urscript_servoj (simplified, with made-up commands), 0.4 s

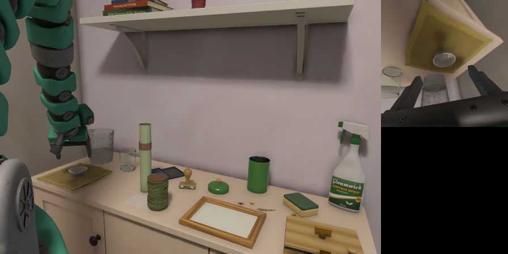R joints -75 14 8 27 41 -3 -52, 251 614 98, 19 53 -83, -94 34 0, 90. Torso joints 292. Camera 110 -325 404, 54 81 -22, 84 -55 3
servoj([-1.3102, 0.2500, 0.1313, 0.4761, 0.7189, -0.0558, -0.8999])
rq_move(47)
set_torso([0.292])

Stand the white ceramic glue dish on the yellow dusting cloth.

servoj([-1.2766, 0.2270, 0.0867, 0.4887, 0.7525, -0.0415, -0.8727])
